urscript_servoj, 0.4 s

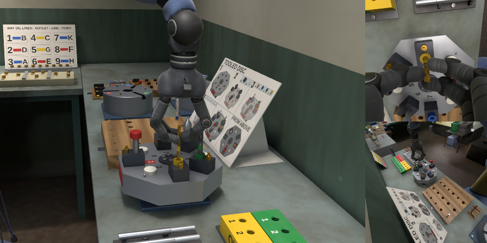R joints 12 131 -35 96 -68 38 -61, 396 -887 989, -3 2 -100, -84 55 3, 0, tips 0 -12 159, 15 10 161, -15 4 158. Torso joints 496. Camera -167 -1609 1356, 59 74 -33, 79 -61 3
servoj([0.2144, 2.2789, -0.6161, 1.6811, -1.1834, 0.6574, -1.0611])
rq_move(255)
set_thumb([0.000, -0.012, 0.159])
set_index([0.015, 0.010, 0.161])
set_middle([-0.015, 0.004, 0.158])
set_torso([0.496])

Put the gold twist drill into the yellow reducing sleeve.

servoj([0.2199, 2.2634, -0.6250, 1.6915, -1.1730, 0.6375, -1.0492])
set_thumb([0.000, -0.007, 0.157])
set_index([0.015, 0.000, 0.155])
set_middle([-0.015, 0.004, 0.157])
